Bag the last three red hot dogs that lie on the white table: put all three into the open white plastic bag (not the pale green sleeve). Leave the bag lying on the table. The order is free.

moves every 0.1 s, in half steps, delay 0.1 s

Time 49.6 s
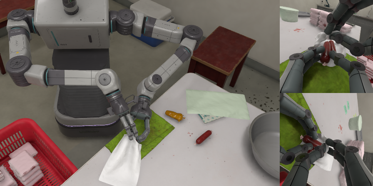C547 R503717394546565440523426437000t500497646i512506648m488506647e384694453 L506728399482524405402484515013t500515645i512489645m488480647e570696531

hold
hold
L492498489500496500500
L487500475500494500500e489524463
L484500470
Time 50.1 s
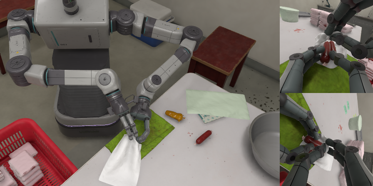C547 R503717394546565440523426437000t500497646i512506648m488506647e384694453 L505729397483524404402483513013t500515645i512489645m488480647e569697530

L488502473
L491498482
L497496495
hold
hold
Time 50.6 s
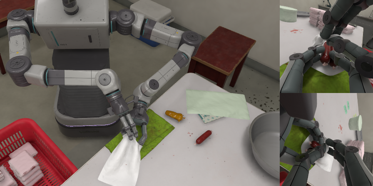C547 R503717394546565440523426437000t500497646i512506648m488506647e384694453 L503729392484524404402483512013t500515645i512489645m488480647e568700524

hold
hold
L498498501t500496499i500499500m500506498
L499500503t500501500i500495501m500503499
Lt500506500i500491501m500499499
Lt500507500i500491501m500498500
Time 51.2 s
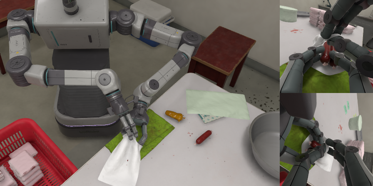C547 R503717394546565440523426437000t500497646i512506648m488506647e384694453 L503730392484524404402483512016t500516646i512486646m488480647e568700524

L496494502t500506500m500498500
L497494504m500498500
L500492516t500501500m500499500
L504490528
L504490537
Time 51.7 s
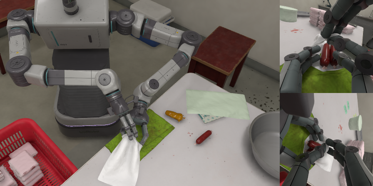C547 R503717394546565440523426437000t500497646i512506648m488506647e384694453 L504729393484524404402483512027t500523646i512479647m488478647e568700525

L506490537
L510486544504504498500
L515482553506510494500
L520478562509514491500
L521476559509516491500
